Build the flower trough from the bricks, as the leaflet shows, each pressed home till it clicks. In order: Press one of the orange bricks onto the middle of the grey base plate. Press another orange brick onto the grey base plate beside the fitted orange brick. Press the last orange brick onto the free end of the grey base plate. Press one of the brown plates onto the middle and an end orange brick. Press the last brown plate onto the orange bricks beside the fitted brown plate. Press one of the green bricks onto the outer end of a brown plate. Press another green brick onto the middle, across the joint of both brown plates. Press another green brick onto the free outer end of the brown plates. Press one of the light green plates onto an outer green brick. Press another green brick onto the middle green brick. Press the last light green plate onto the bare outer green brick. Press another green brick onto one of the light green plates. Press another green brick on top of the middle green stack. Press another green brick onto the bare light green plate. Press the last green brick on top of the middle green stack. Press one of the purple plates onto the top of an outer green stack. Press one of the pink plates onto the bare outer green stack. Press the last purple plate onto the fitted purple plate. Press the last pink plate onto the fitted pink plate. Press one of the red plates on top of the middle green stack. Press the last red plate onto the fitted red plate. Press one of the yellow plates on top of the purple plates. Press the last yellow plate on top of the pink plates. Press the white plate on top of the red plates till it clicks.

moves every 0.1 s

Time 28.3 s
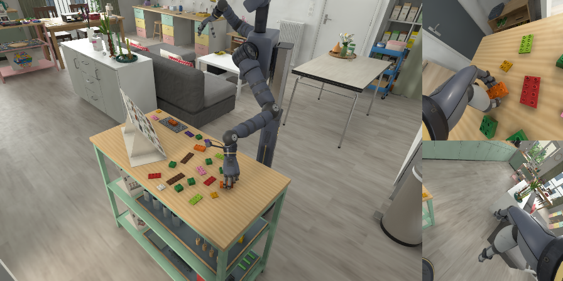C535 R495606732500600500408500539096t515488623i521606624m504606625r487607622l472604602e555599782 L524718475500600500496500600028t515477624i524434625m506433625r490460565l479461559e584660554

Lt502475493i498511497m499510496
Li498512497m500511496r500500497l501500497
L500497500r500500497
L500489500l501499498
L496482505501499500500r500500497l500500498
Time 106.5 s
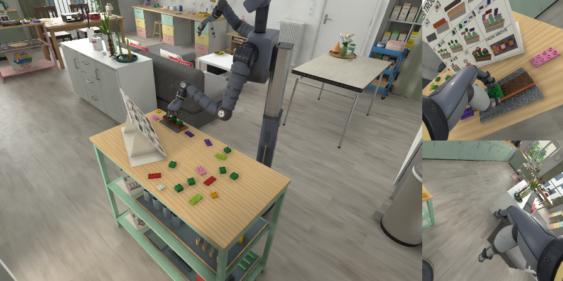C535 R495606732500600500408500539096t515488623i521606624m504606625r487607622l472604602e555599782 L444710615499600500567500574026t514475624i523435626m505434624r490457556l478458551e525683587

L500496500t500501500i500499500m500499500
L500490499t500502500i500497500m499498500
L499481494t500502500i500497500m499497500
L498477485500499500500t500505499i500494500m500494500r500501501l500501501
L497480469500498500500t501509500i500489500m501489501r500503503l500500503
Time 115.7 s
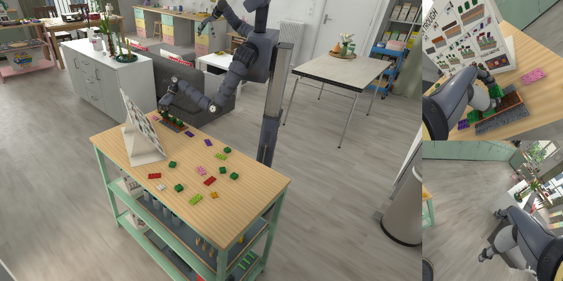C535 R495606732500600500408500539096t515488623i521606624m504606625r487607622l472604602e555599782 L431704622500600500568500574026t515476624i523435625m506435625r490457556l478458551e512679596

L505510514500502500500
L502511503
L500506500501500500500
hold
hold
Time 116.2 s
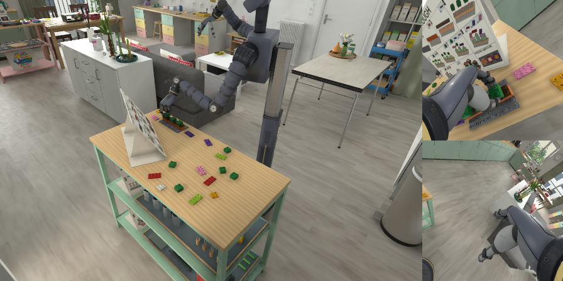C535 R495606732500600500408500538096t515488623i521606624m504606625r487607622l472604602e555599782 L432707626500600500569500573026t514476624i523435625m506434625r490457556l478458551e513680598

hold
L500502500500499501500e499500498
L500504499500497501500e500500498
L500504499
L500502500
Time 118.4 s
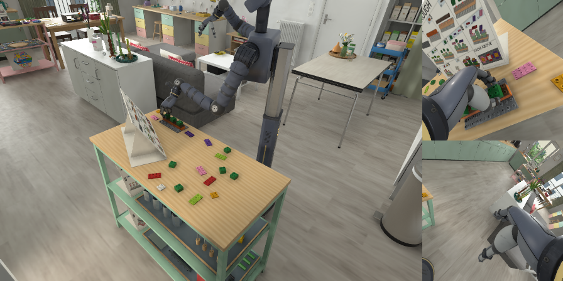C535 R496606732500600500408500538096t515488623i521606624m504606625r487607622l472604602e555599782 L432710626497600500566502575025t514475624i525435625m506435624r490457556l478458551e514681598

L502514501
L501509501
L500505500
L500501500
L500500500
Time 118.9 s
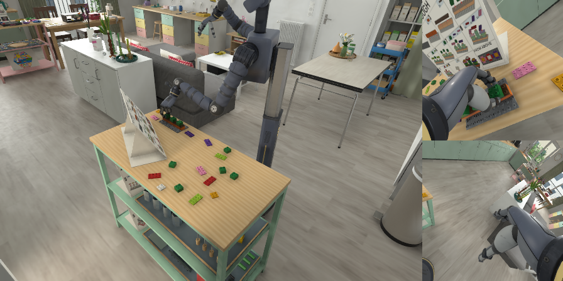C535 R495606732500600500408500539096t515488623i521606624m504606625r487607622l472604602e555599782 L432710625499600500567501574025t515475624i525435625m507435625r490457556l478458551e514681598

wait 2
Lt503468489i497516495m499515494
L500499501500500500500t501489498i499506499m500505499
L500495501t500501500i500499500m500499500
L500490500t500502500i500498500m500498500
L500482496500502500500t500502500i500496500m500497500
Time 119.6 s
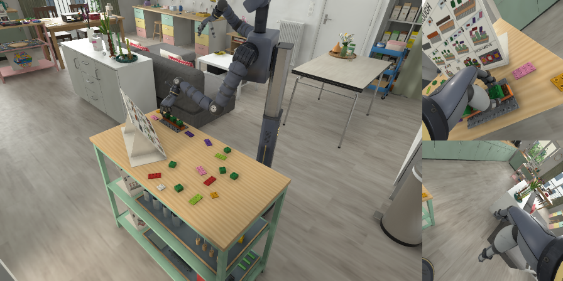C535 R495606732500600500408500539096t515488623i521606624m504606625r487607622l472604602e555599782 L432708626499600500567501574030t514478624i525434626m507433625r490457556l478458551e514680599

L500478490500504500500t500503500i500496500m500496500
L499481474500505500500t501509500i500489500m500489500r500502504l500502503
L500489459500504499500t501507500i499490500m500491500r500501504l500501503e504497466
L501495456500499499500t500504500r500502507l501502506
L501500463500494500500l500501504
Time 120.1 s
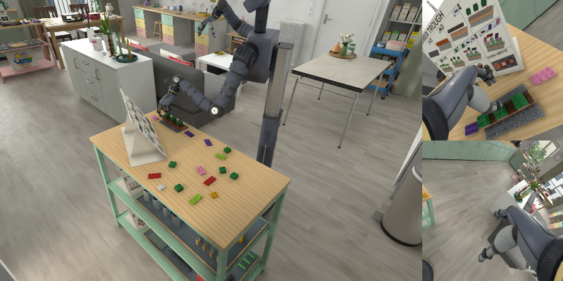C535 R495606732500600500408500538096t515488623i521606624m504606625r487607622l472604602e555599782 L433700611499600500570500571048t515486624i524422626m507422625r490459560l478460555e515679587

L502503477500493500500t500499500r500500503l500500503
L502504489499495500500r500500502l500500502
L502503496499497499500r500500502
hold
L500500500500500500500r500500501l501500501
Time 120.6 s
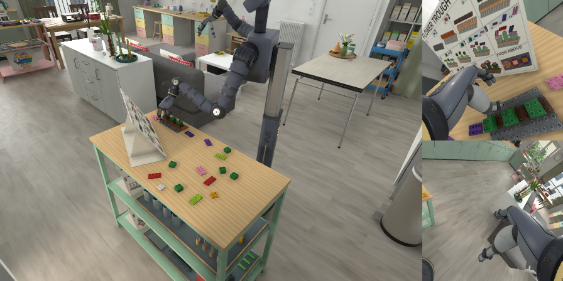C535 R495606732500600500408500539096t515488623i521606624m504606625r487607622l472604602e555599782 L434701604500600500565500576048t515485624i524421626m507422625r490459565l478460558e516679585

hold
L500500500
Ll500501501 B500500504
B500500512
B500500521
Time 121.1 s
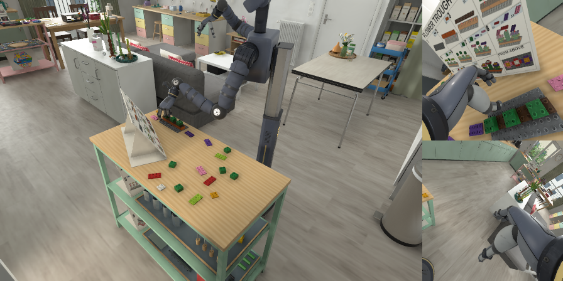C535 R494606731500600500407500537096t515488623i521606624m504606625r487607622l472604602e553599782 L434701602500600499564501577048t515485624i524421626m507422625r490459566l479461560e517679584

L500501498 B500500530
R499500498 B500500538
B500500546
B500500552
L500499499 B500500559
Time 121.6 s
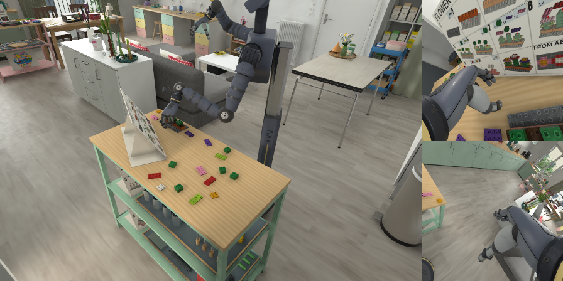C535 R483606716500600500403500523096t515488623i521606624m504606625r487607622l472604602e533599775 L443701579500600499551501586048t515485624i524421626m507422625r490459566l479461560e528679574

R500499499 B500500565
L501500499 B500500570
B500500574
R500500499 B500500577
B500500580
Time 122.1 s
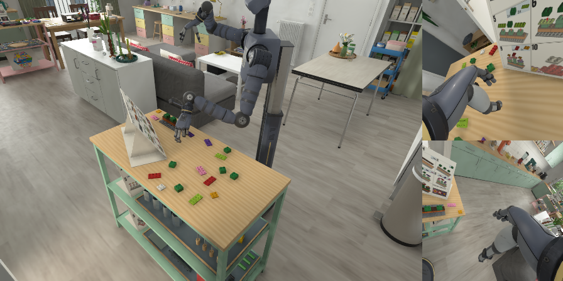C535 R468606686500600500400500496096t515488623i521606624m504606625r487607622l472604602e502599757 L467701544500600500527500596048t515485624i524421626m507422625r490459566l479461560e550679561

B500500582
B500500583
L501500499 B500500583
B500500582
B500500580
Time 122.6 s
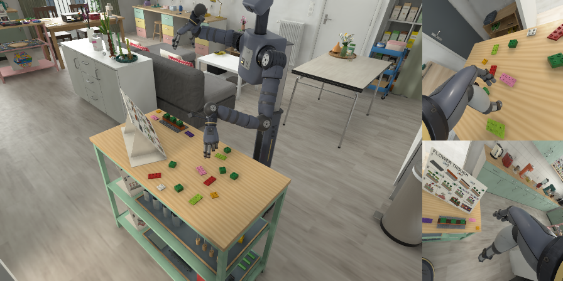C535 R463606649500600500406500466096t515488623i521606624m504606625r487607622l472604602e473599726 L505701513500600500496500600048t515485624i524421626m507422625r490459566l479461560e579679555

B499500576
B499500572
L500499501 B500500568
B500500563
L499500500 B500500556
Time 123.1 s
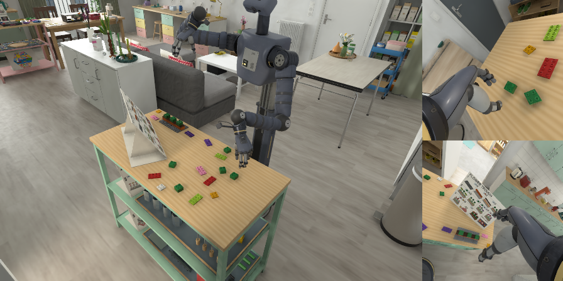C535 R467606619500600500417500444096t515488623i521606624m504606625r487607622l472604602e457599693 L540701497500600500472500596048t515485624i524421626m507422625r490459566l479461560e604679556

R500500501 B500500549
L499500501 B500500542
B500500535
B500500526
R499500501 B500500517
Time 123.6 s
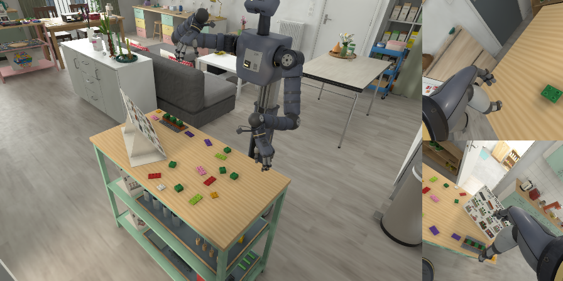C535 R474606599500600500428500431096t515488623i521606624m504606625r487607622l472604602e452599674 L567701492500600500456500590048t515485624i524421626m507422625r490459566l479461560e617679560

R499500502 L498499501 B500500509
L498499501 B505500503
B518500500
B534500500
B543500500
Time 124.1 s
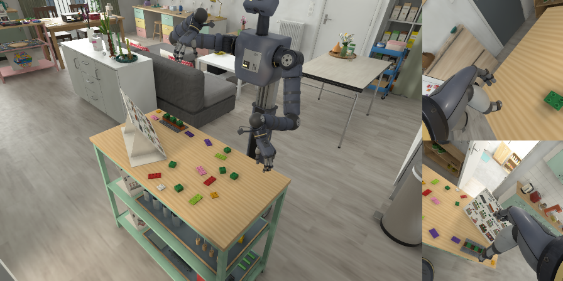C535 R472605596499600499429499430096t515488623i521606624m504606625r487607622l472604602e446599666 L567700489500600499454501589048t515485624i524421626m507422625r490459566l479461560e614679556

B543500500
B535500500
B519500500
B505500495
B499500486
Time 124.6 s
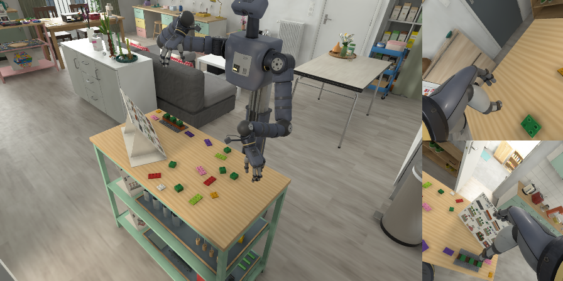C535 R457607580501600501429501430096t515488623i521606624m504606625r487607622l472604602e436599657 L552702475501600500455500589048t515485624i524421626m507422625r490459566l479461560e603679545

B499500474
L499499501 B499500462
R492504496 B500500451
L494503497 B501500442
L498500500 B501500434
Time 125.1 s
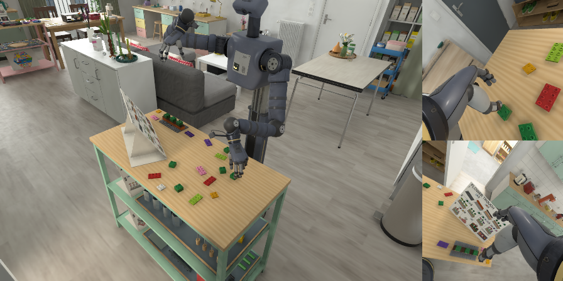C535 R453607597500600500420500439096t515488623i521606624m504606625r487607622l472604602e441599677 L533702479500600500467500594048t515485624i524421626m507422625r490459566l479461560e589679541

B500500428
B499500424
R502499502 L501499501 B499500423
B500500424
B501500426
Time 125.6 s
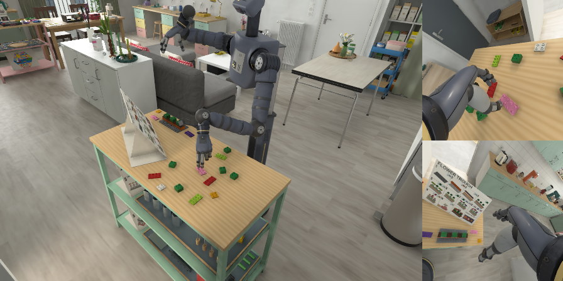C535 R448606635500600500406500466096t515488623i521606624m504606625r487607622l472604602e458599712 L488701498500600499496501600048t515485624i524421626m507422625r490459566l479461560e562679540

B500500430
B500500437
B500500445
B500500455
R499500498 B500500466
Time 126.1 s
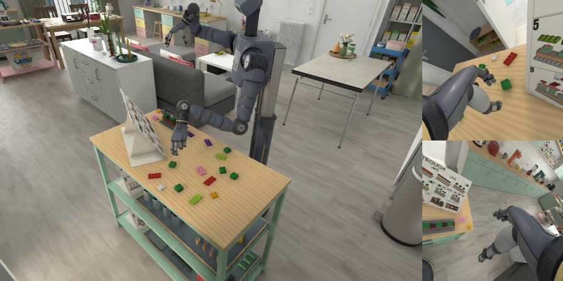C535 R451606663500600500401500488096t515488623i521606624m504606625r487607622l472604602e478599735 L460701520500600499519501598048t515485624i524421626m507422625r490459566l479461560e541679544

L501501498 B500500479
R499500498 B500500491
R500500498
L501500499
hold
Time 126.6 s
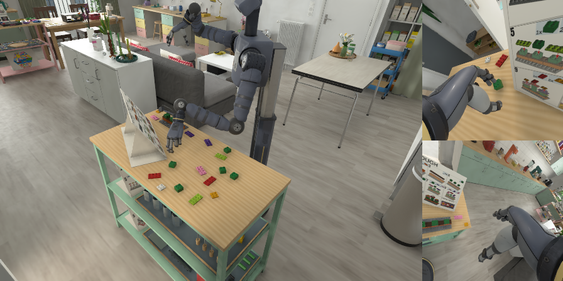C535 R452606666500600500400500492096t515488623i521606624m504606625r487607622l472604602e482599738 L456701524500600499523500597048t515485624i524421626m507422625r490459566l479461560e538679545

hold
hold
hold
hold
L500500492500499500500
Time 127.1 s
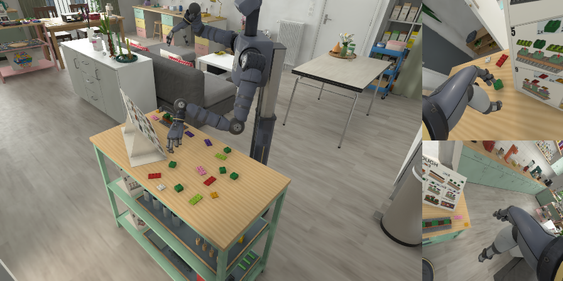C535 R452606666500600500400500492096t515488623i521606624m504606625r487607622l472604602e482599738 L456702524500600500523500597048t515485624i524421626m507422625r490459566l479461560e538679545

L501499482500497500500
L503499470500492500500
L506499460500487500500
L510499454500483500500
L515499452500482500500
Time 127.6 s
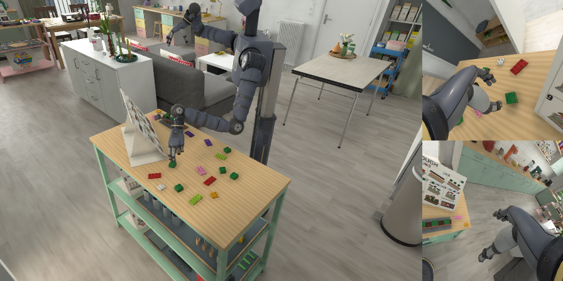C535 R452606666500600500400500492096t515488623i521606624m504606625r487607622l472604602e482599738 L459701507500600500505500600048t515485624i524421626m507422625r490459566l479461560e537677541

L519499452500481500500e500493486
L523499454499481500500e502493485
L525499456499481500500e503494488
L527500458500481500500e503494489
L528501461500481500500
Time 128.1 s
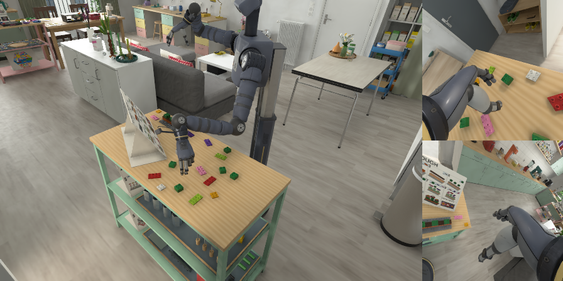C535 R452606666500600500400500492096t515488623i521606624m504606625r487607622l472604602e482599738 L472701483500600500470500595048t515485624i524421626m507422625r490459566l479461560e537674534

L529501463500482500500
L530501464499482500500
L530502465499481500500
L529505465500481499500
L525508466500482499500
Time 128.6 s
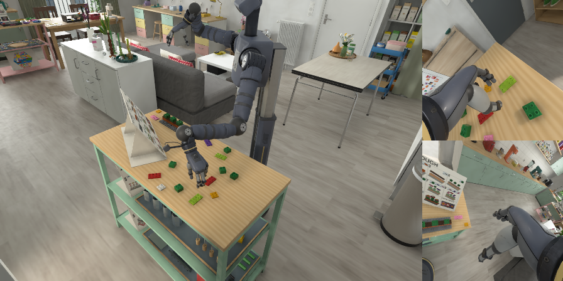C535 R452606666500600500400500492096t515488623i521606624m504606625r487607622l472604602e482599738 L489703461500600500436500577048t515485624i524421626m507422625r490459566l479461560e538670529

L512515472500483500500
L500521480499486500500
L495520490499492500500
L495516497499497500500
L497508500500499500500
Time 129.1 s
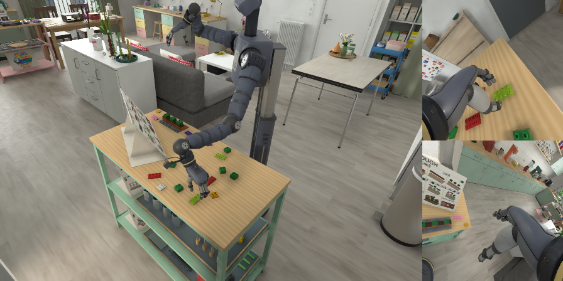C535 R452606666500600500400500492096t515488623i521606624m504606625r487607622l472604602e482599738 L490712454500600500424500565048t515485624i524421626m507422625r490459566l479461560e530665526

hold
hold
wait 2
Lt500503501i499496501m499504498
Lt500511501i497487501m498520488
Lt500520500i495479499m499532468
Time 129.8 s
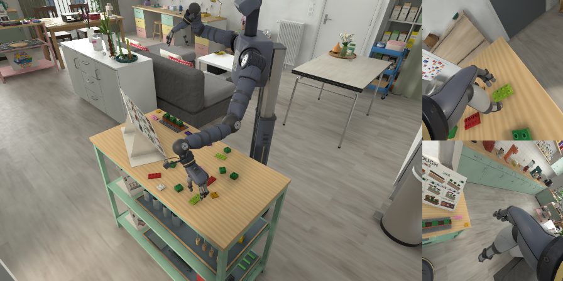C535 R452606666500600500400500492096t515488623i521606624m504606625r487607622l472604602e482599738 L490712454500600500424500564051t515489625i523416627m506430621r490459566l479461560e530665526

Lt500522498i494479497m500526459
Lt500516497i494487497m501513468
Lm501501484
Lm501501492
hold
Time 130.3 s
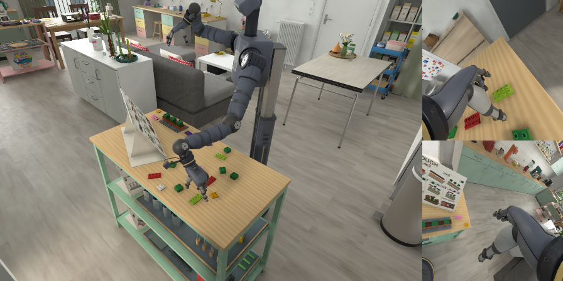C535 R452606666500600500400500492096t515488623i521606624m504606625r487607622l472604602e482599738 L490712454500600500424500564071t515511623i515395624m506456577r490459566l479461560e530665526

hold
L500501500t500486502i500513502
L500502500t500483499i500517498
L500503500t500484495i500515496
L499505499t500488488i500512486
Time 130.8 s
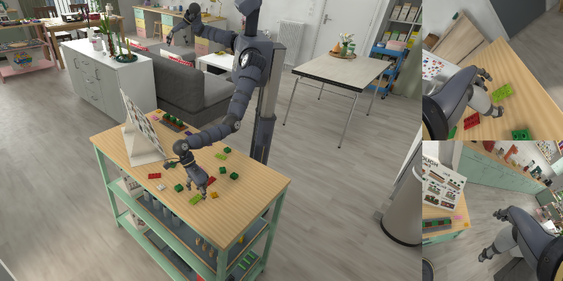C535 R452606666500600500400500492096t515488623i521606624m504606625r487607622l472604602e482599738 L490713454500600500424500564045t515495622i515412622m507457574r490459566l479461560e529665526

L499507499t501489485i501511485
L500509500t501490489i501509489
L500511500t500492496i501505499m500500499l500499499
L500513500t500499498i500500499m499500500
L500513500t500499499i500501499
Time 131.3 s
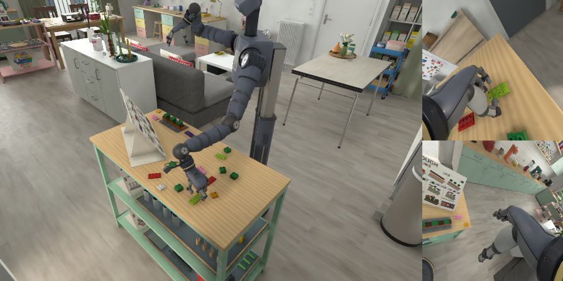C535 R452606666500600500400500492096t515488623i521606624m504606625r487607622l472604602e482599738 L489719454500600500424500564025t516481608i516425610m506457574r490459566l478461559e528664526

L501513500
L500511500499500500500l500501501
L500507500
L500503500m501500500
hold
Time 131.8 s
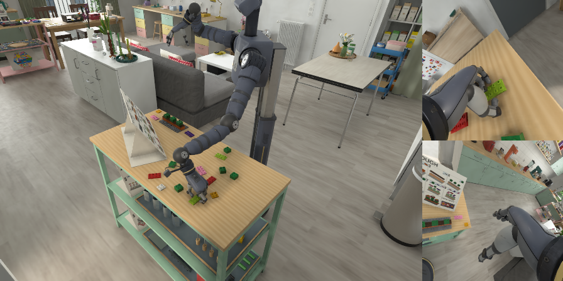C535 R452606666500600500400500492096t515488623i521606624m504606625r487607622l472604602e482599738 L489723454500600500424500564025t516481607i516426608m506457574r490459566l478461560e527664527

hold
Lt501496500i501505500
hold
Li501505500
Li500505500
Lt500497499i500505500
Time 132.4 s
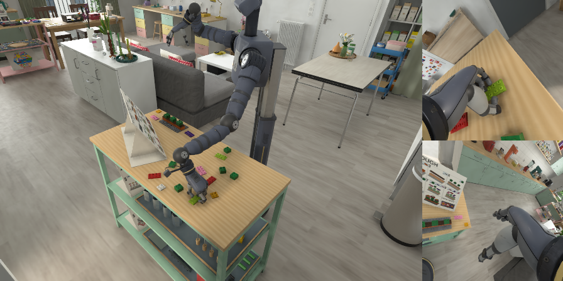C535 R452606666500600500400500492096t515488623i521606624m504606625r487607622l472604602e482599738 L489723454500600500424500564018t517477607i517432608m507457574r490459566l478461560e527664527

Li500505500
Lt500499499i500502499l501499499
Lt500495498i501505497m500500497r500500498l501499498
Lt501491497i502509495r500500497l501500497
Lt501490497i502510495m500500497l501500497
Lt501489496i502512495m500500497r500500497
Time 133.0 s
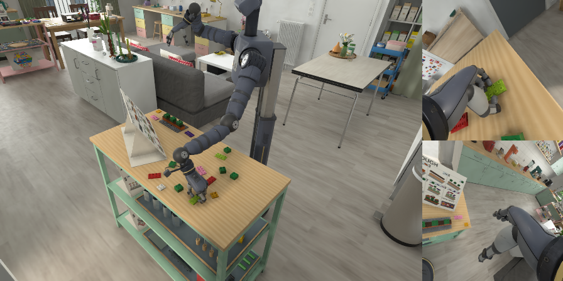C535 R452606666500600500400500492096t515488623i521606624m504606625r487607622l472604602e482599738 L489723454500600500424500564015t517475607i518433608m507457572r490459563l479461557e527664527

L500499500m500500497r500500497l500500498
L500496500m500500497l500500498
L500490503m500500497r500500497l500500498
L500485508
L498485517500503500500m500500497r500499497l500499498
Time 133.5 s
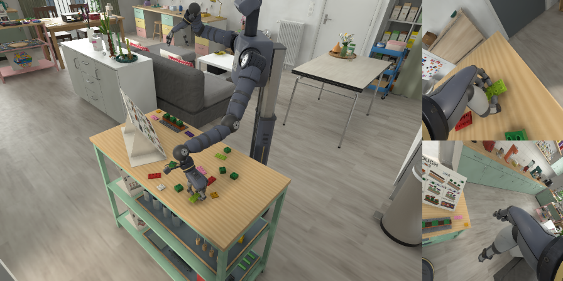C535 R452606666500600500400500492096t515488623i521606624m504606625r487607622l472604602e482599738 L489719455500600500424500565015t517475607i517433608m507457567r490460559l479461554e529666528

L495488528500507500500e517516511
L493492538500512500500e522519515
L490493543501516500500m500499498r499499499l500499499
L487494544501518500500
L485494544500519500500
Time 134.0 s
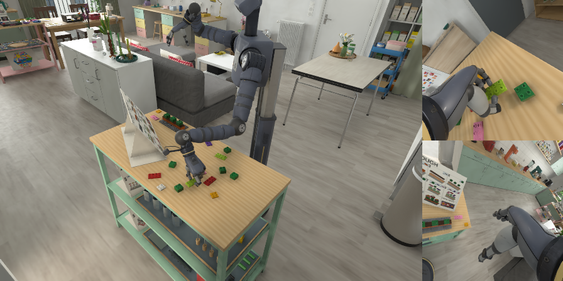C535 R452606666500600500400500492096t515488623i521606624m504606625r487607622l472604602e482599738 L484714475500600500441500581016t517475607i517433608m507456563r490458557l478459552e539675536

L484495544500519499500m500499499r500499499l500499499
L482496543501518499500
L481496542501518500500
L480496542500519500500e506505508
L480496541500519500500
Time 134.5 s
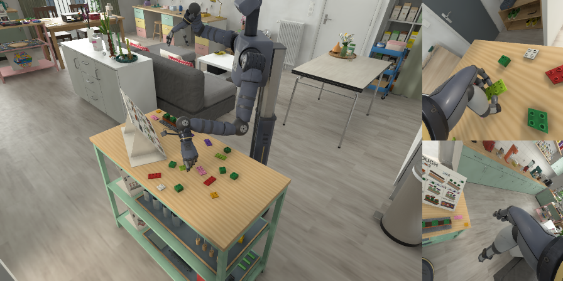C535 R452606666500600500400500492096t515488623i521606624m504606625r487607622l472604602e482599738 L474712498500600499472501596016t517475607i517433608m507455562r490457556l478458551e544680543

L479496542501518500500
L478497543501518500500
L477497544500519500500
L477496545500519500500
L476496546501518501500e492501508
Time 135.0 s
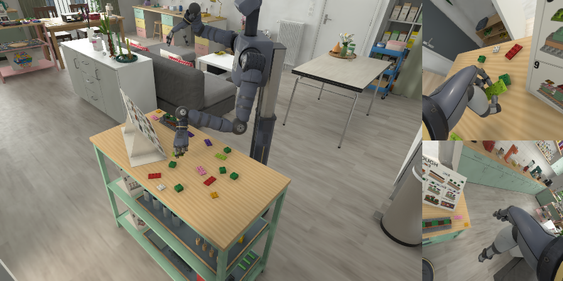C535 R452606666500600500400500492096t515488623i521606624m504606625r487607622l472604602e482599738 L463710519501600499504501600016t517475607i517433608m507455562r490457556l478458551e542682549

L476496546501518501500
L477497547501517500500
L477497548501516500500
L478497549500516500500
L479496549500515500500
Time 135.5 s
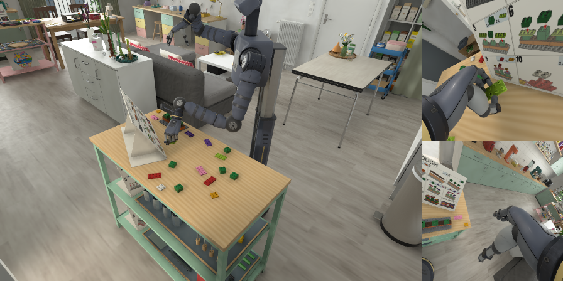C535 R452606666500600500400500492096t515488623i521606624m504606625r487607622l472604602e482599738 L449708547500600499538500593016t517475607i517433608m507455562r490457556l478458551e535682556

L481497550500513500500e483499516
L482497550501512500500e483498517
L483497550501511500500e483497520
L485497551501509501500
L487497552500508501500
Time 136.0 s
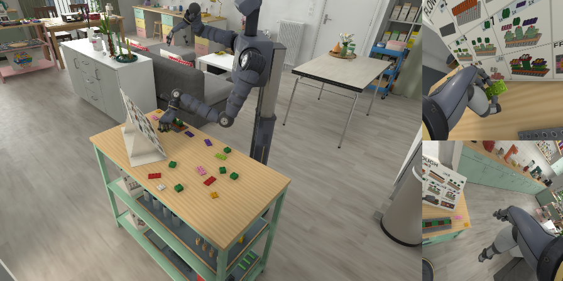C535 R452606666500600500400500492096t515488623i521606624m504606625r487607622l472604602e482599738 L439707571501600500556500583016t517475607i517433608m507455562r490457556l478458551e525681566

L488497553500508500500
L490497552500507500500
L493498553501505500500e483492522
L495497553501504500500e478488512
L497497551500504500500e475484508
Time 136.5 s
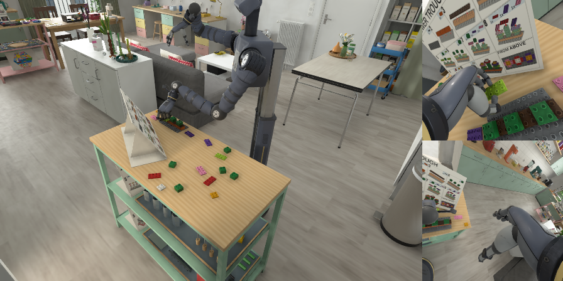C535 R452606667500600500400500492096t515488623i521606624m504606625r487607622l472604602e482599738 L433705603500600500566500575016t517475607i517433608m507455562r490457556l478458551e515677579

L498498550500504500500e475483509
L500499545501503500500e477483509
L502499537e480484509
L502501526e486488507
L501508512e493494502
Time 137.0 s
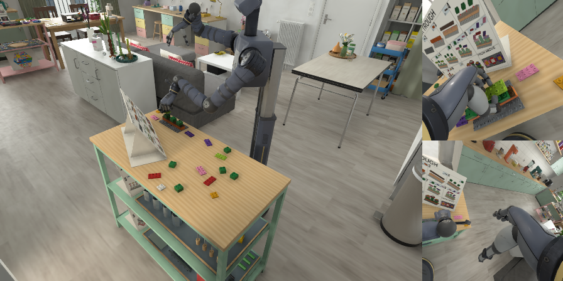C535 R452606667500600500400500492096t515488623i521606624m504606625r487607622l472604602e482599738 L432705625500600499569500572016t517475607i517433608m507455562r490457556l478458551e504668583

L500509503e498498499
L500505499e500500498
hold
hold
hold
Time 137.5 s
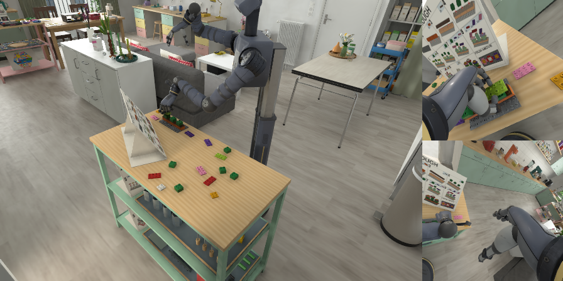C535 R452606666500600500400500492096t515488623i521606624m504606625r487607622l472604602e482599738 L432707625500600500569500572016t517475607i517433608m507455562r490457556l478458551e503668583

L501501500502500502500
L502503499505501504500e503504488
L502503498506501504500t499490496
L501502499506501504500e502503485
hold
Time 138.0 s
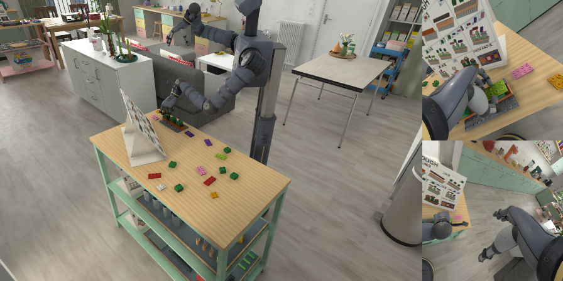C535 R452606666500600500400500492096t515488623i521606624m504606625r487607622l472604602e482599738 L433709625494599508570498571016t517475607i517433608m507455562r490457556l478458551e505669578

L500500500
hold
hold
L501500499501499501500
L501500499502497502500
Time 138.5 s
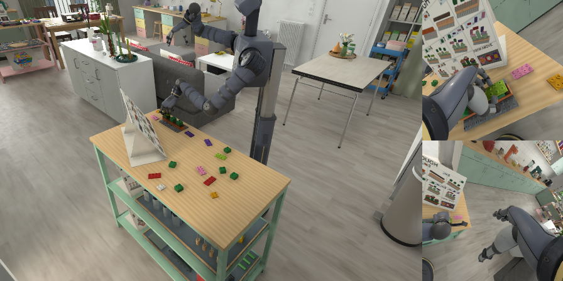C535 R452606666500600500400500492096t515488623i521606624m504606625r487607622l472604602e482599738 L433709625493599509569498572016t516475607i517433608m507455562r490457556l478458551e505670577

hold
hold
hold
L499501501501500500500
L499501501501499500500
L500501500
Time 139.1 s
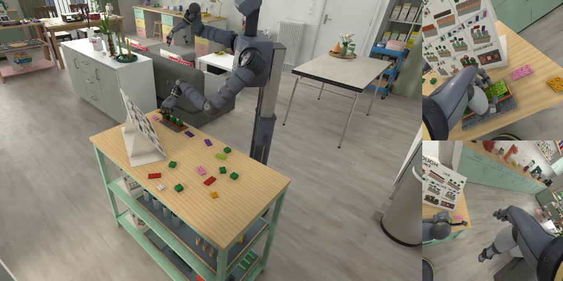C535 R452606666500600500400500492096t515488623i521606624m504606625r487607622l472604602e482599738 L433709626492599511568498573016t516475607i517433608m507455562r490457556l478458551e506670577

L500502500
hold
L500501499
hold
L501502500
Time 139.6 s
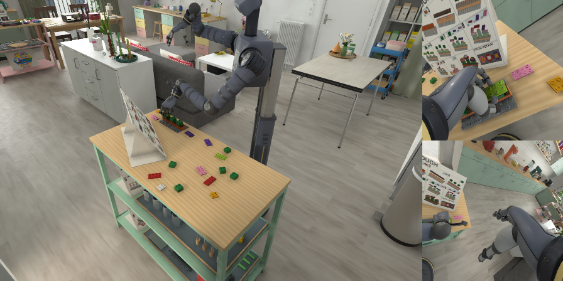C535 R452606666500600500400500492096t515488623i521606624m504606625r487607622l472604602e482599738 L433709626492599511568498574016t516475607i517433608m507455562r490457556l478458551e506670577

hold
L500502500
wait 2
L500501500t500495498i501507498
L500500500t500501500i500501500
L500498500t500502500i500499500
L500495500t500503500i500497500
